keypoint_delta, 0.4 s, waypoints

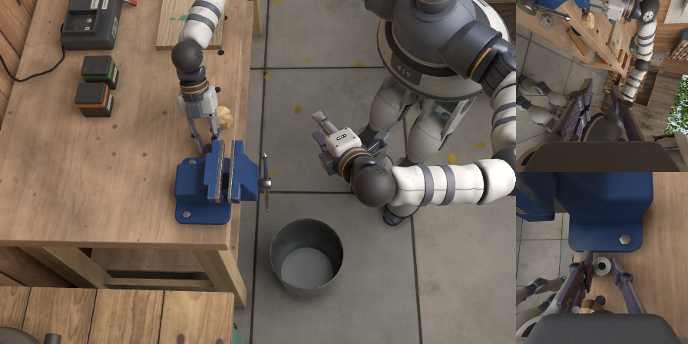R -220 1179 654, 8 86 -50, -99 12 3, 30. L 48 976 573, -32 49 81, -26 -87 42, 30. Camera 2064, -7 90 44, 100 8 0

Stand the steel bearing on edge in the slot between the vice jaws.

R504466517476502500535495496 L500500500
